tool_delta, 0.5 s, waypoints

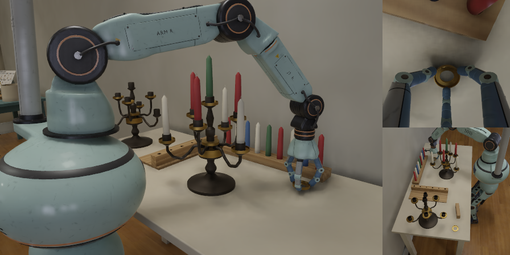R 339 431 863, 0 100 0, 47 0 -88, 48, tips 0 -30 146, 29 17 146, -28 17 146. Base. Camera 1172, -1 26 96, 100 3 0

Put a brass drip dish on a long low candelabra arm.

R500499484500500500485t500506498i492495497m508495498
